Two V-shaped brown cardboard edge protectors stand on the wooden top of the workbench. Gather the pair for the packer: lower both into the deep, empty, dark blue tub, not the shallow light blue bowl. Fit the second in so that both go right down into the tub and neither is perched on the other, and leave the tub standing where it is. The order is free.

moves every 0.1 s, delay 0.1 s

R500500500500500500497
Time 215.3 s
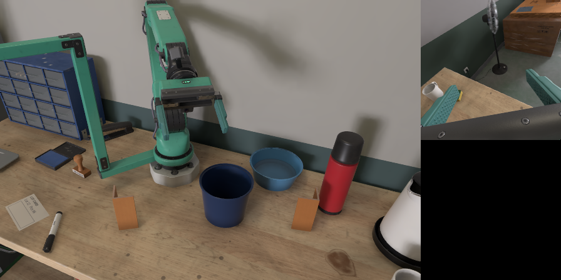C534 R494583375524541412404498473110

R496503500501501501500
R491507501503502503490
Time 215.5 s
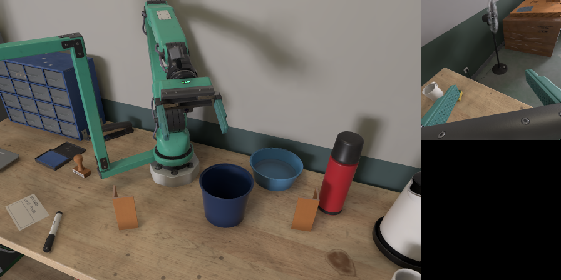C534 R494583375524541412404498473107

R481514501507504506500
R471521502510506509492
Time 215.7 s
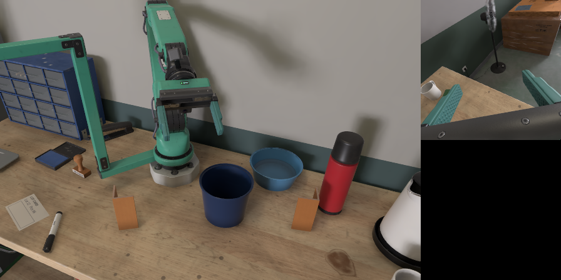C534 R492585375522543412403497474099

R462528504513507510500
R457532505515508511491
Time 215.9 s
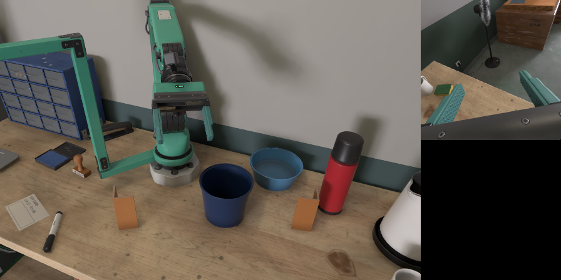C534 R487589375516549415403493477091

R455534507517508511500
R454534508519508510490
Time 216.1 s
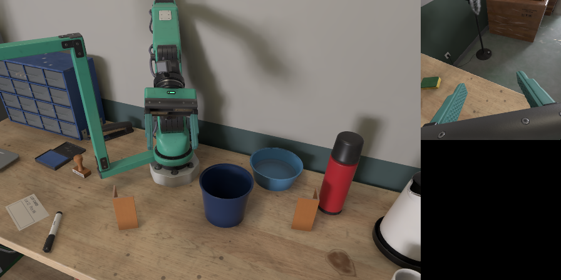C534 R480594376509558419403488481082

R454534511519508509500
R454534513520507508491
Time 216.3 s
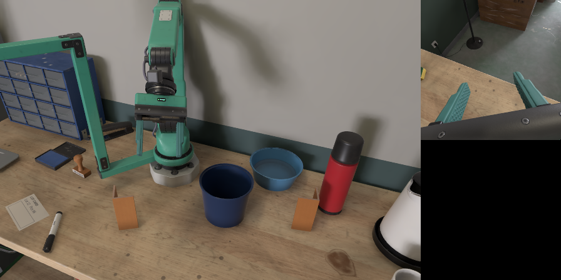C534 R472600377501567426403484484072

R454535516520507507500
R454535519521507505490
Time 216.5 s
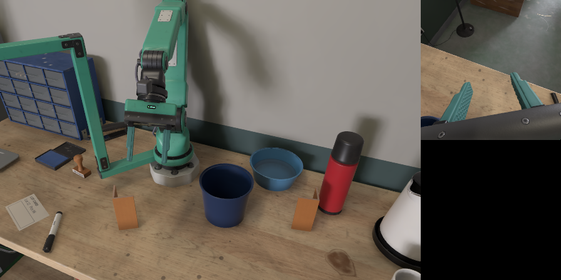C534 R464606380495575434403482486063

R455535523521507504500
R457535527521506502492
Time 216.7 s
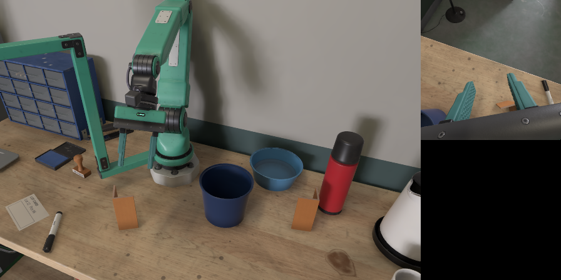C534 R457612383490583444403480488053

R460536530521506500500
R462537532522505498494
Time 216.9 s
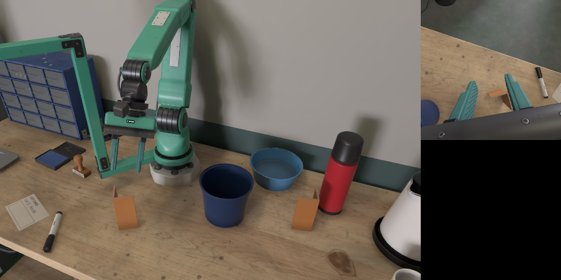C534 R450618387487589455403481489045

R467539531522504496500
R471540528521502495497
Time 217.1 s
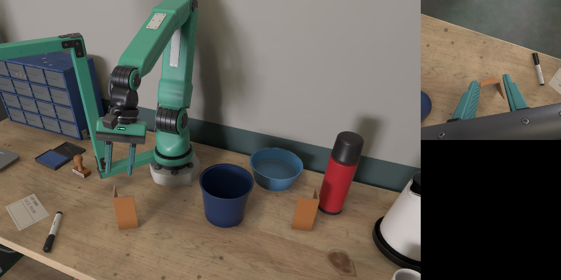C534 R444625393487594468402483489039

R478540524520500493500
R484540519519497492500
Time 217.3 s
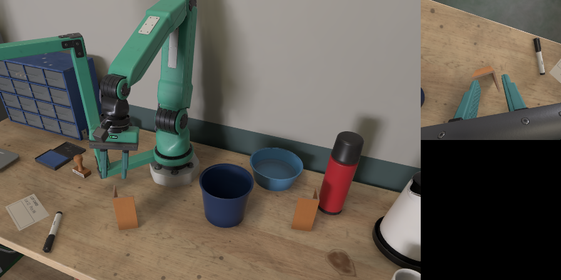C534 R439632397490598480401488489036

R490534514516496492500
R494526508512496494500
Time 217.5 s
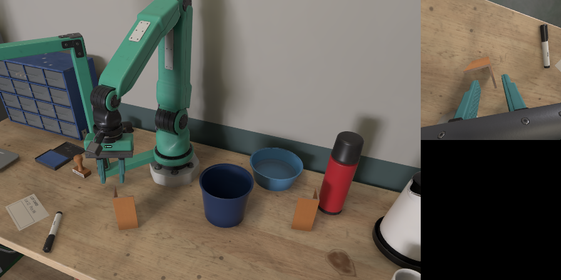C534 R437639400495600492401494486036

R498516504507497496500
hold
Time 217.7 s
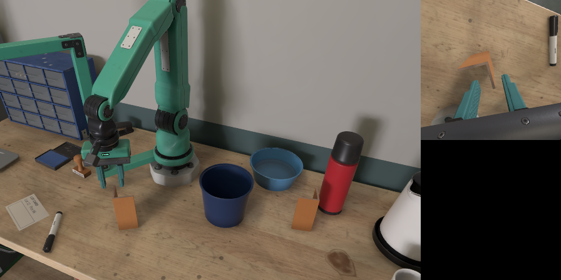C534 R436643402499600498401499483036

hold
R500501500
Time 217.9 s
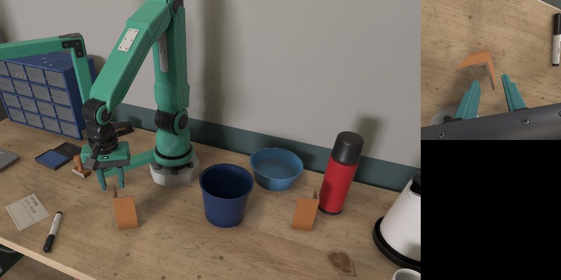C534 R436644402500600500402500482036

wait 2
R500505499
R500513499
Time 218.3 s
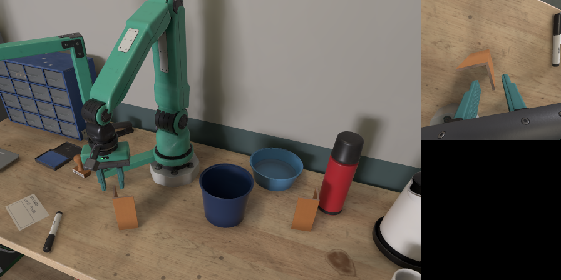C534 R436645402500600500402500482036

R500521499500499500500
R500525499
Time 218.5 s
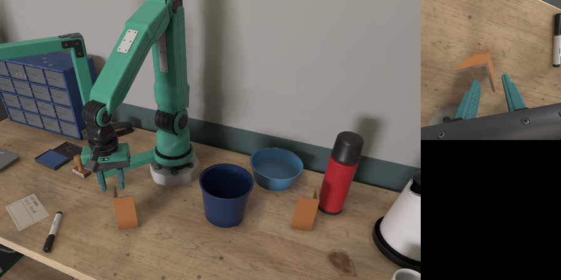C534 R436646402500600500402500482036

R500524499
R500518500
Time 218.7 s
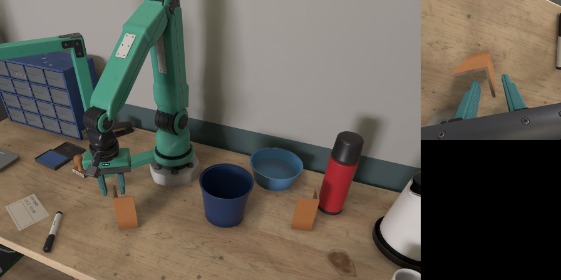C534 R436650402500600500402500481036

R500511500
hold
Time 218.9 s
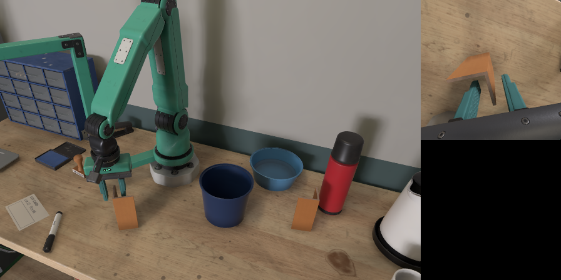C534 R436654402500600500402500481036

hold
R500500500500500500470
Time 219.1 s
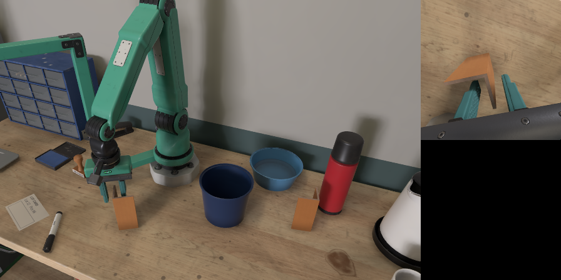C534 R436655402500600500402500481036

R500500500
hold
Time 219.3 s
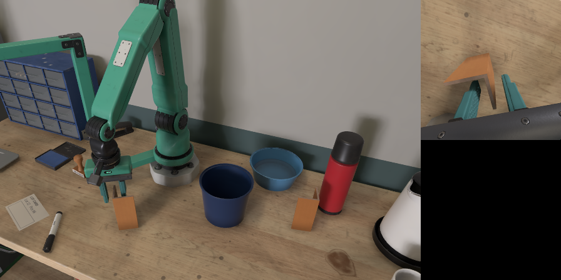C534 R436656402500600500402500481036

R500501500
hold
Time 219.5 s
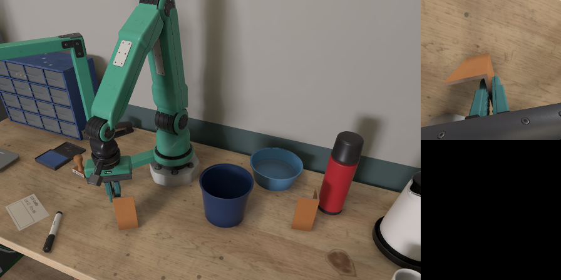C534 R436656402500600500402500481005

hold
R500491500
R500480500
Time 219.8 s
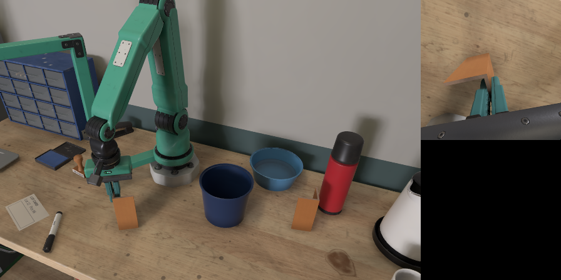C534 R436655402500600500402500481005

R502462500
R506448501500499500500
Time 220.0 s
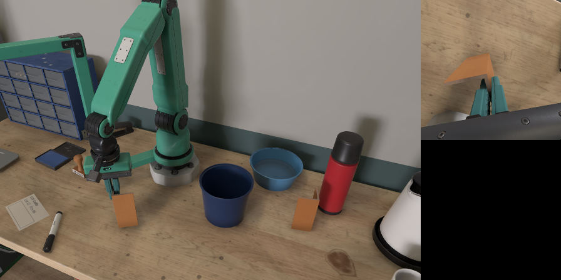C534 R436652402500600500402500481005

R515441503500497500500
R526440505500494500500
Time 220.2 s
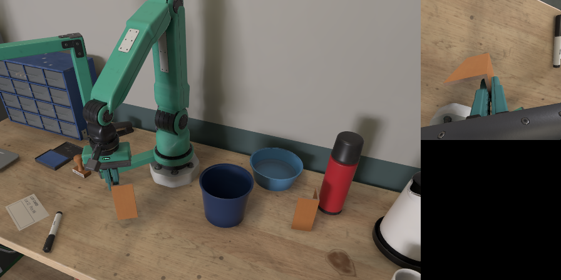C534 R437642402500600500402500481005

R538446507500490500500
R548454509501487500500
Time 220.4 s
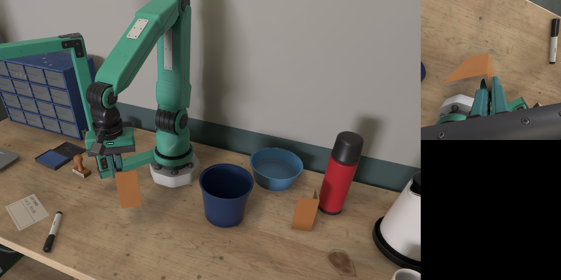C534 R442632403500600500403500477005

R555464510501483500500
R560472511501480500500
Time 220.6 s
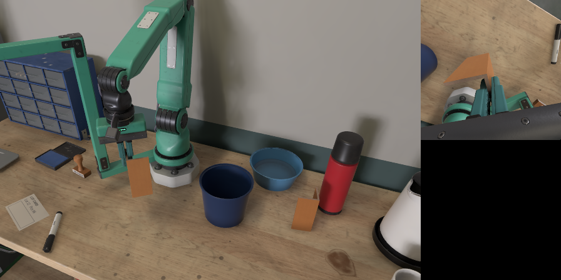C534 R450624404500600500405500469005

R561480511500478500500
R560486511500477500500
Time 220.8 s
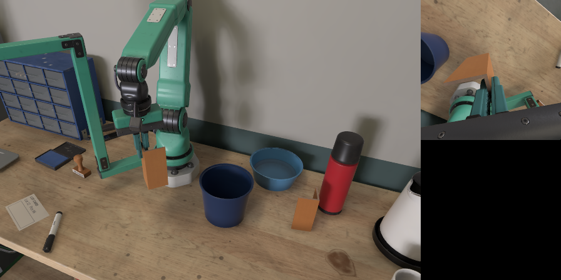C534 R461619406500600500409500458005

R558492511500476500500
R556495511500476500500
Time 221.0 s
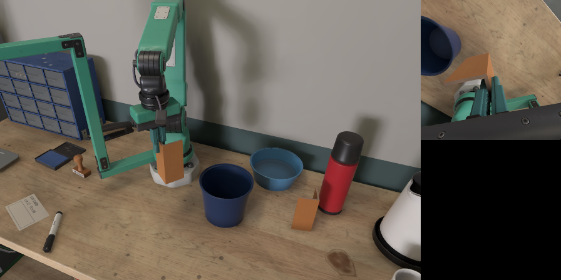C534 R471617408500600500416500446005

R555498511500476500500
R556499510500476500500
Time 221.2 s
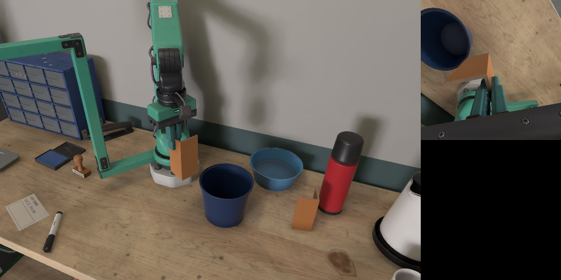C534 R480616410500600500425500434005

R557500510500476500500
R557501510500477500500
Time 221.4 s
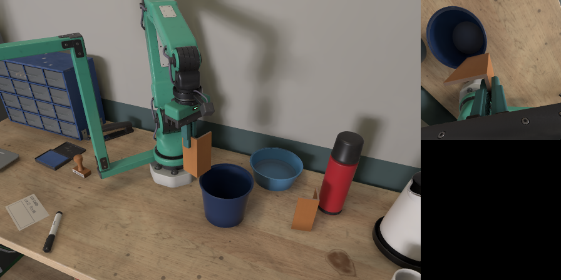C534 R490616412500600500435500424005

R549502509500482500500
R538502507500487500500
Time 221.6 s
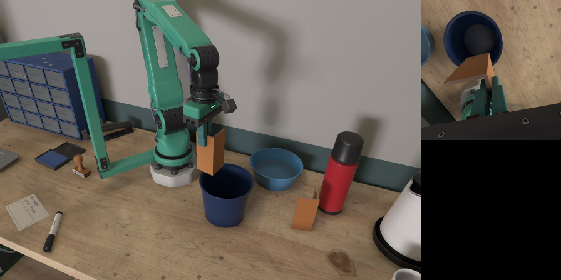C534 R499616414500600500446500416005

R523501504500492500500
hold
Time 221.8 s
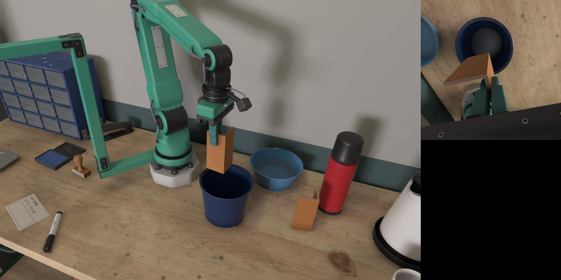C534 R505616415500600500452500412005

hold
hold
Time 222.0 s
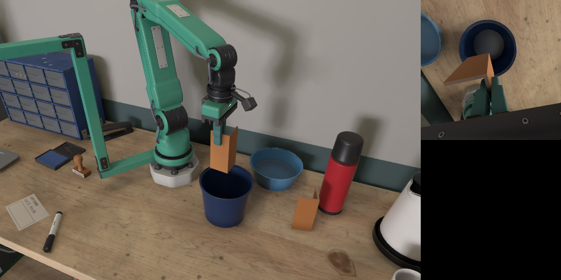C534 R507616415500600500454500411005

hold
R500508499
R500517499500501500500
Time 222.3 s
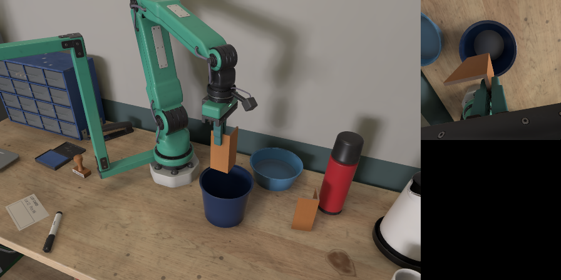C534 R507616415500600500454500411005

R500531500
R500541500
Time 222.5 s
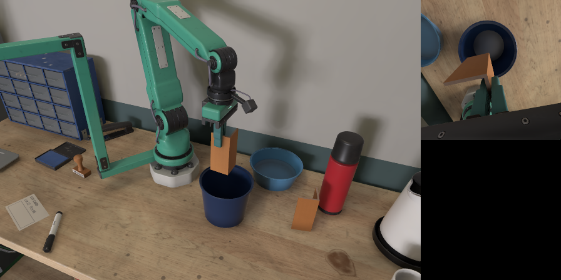C534 R507618415500600500454500411005

R500550500
R500553500
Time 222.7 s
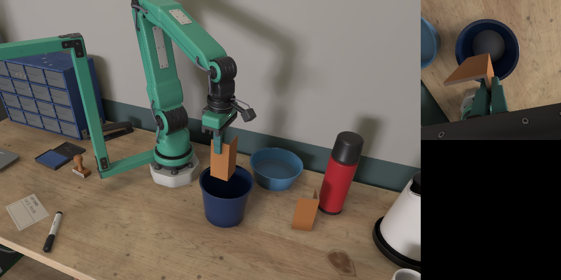C534 R507625415500600500453500412005

R500553500
R500551501
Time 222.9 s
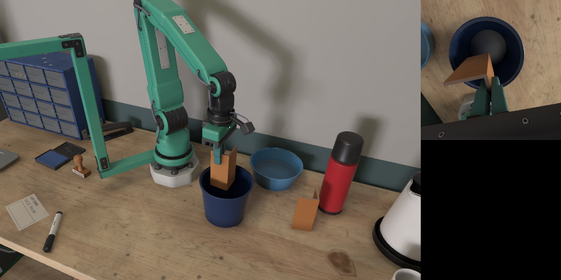C534 R507634415500600500453500412005

R500544501
R500535501
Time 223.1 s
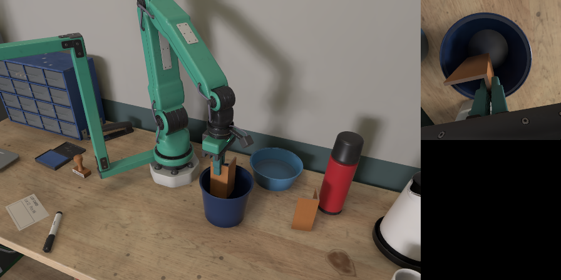C534 R507643415500600500453500412005

R500524500
R500516500
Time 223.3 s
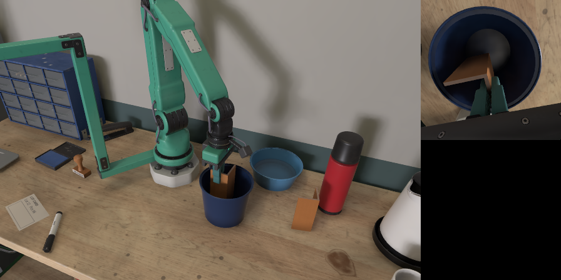C534 R507650415500600500453500412005

R500509500
hold
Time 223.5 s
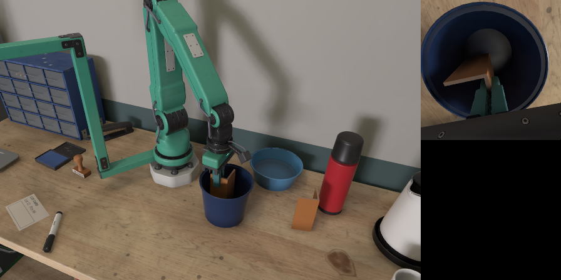C534 R507653415500600500453500412005

hold
hold
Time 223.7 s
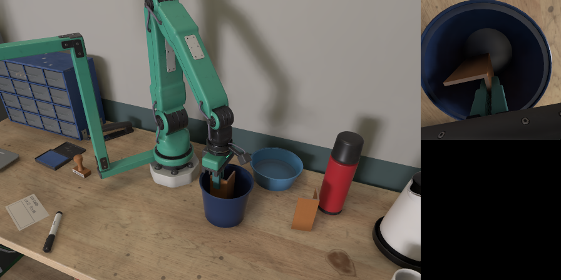C534 R507654415500600500453500412005

R500500500500500500512
hold
hold
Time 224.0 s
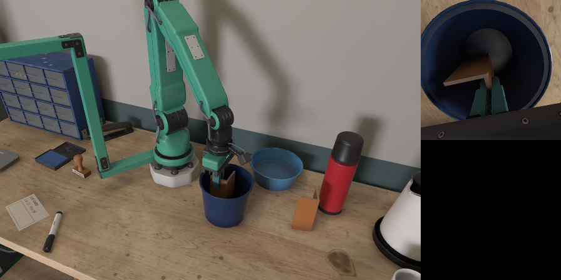C534 R507654415500600500453500412005

hold
R500499500
